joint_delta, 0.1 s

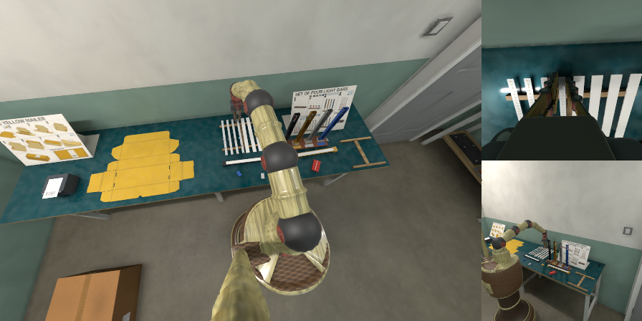R joints -6 71 4 52 0 49 6, 836 86 769, 5 0 -100, 0 -100 0, 14. Torso joints 253. Base. Head -9 64. Camera 44 184 1723, 42 -7 -90, -15 -99 0

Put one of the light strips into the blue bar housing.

R501481503515500501498493 B500500500
